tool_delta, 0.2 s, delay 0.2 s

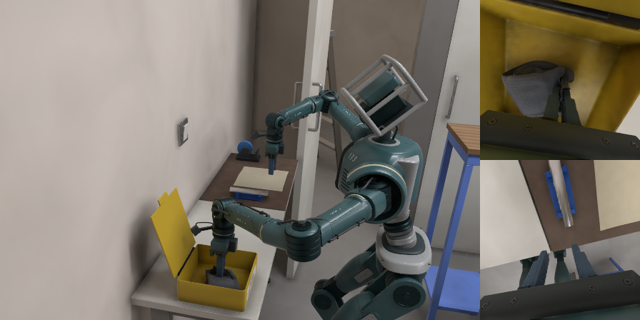R 154 689 1628, 0 100 -1, 26 1 97, 42. L -37 811 1096, -4 99 -15, 21 16 97, 7. Base. Camera 845, 1 37 93, 100 -3 0

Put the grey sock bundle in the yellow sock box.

R500500500 L500501500500500500533 B500500500
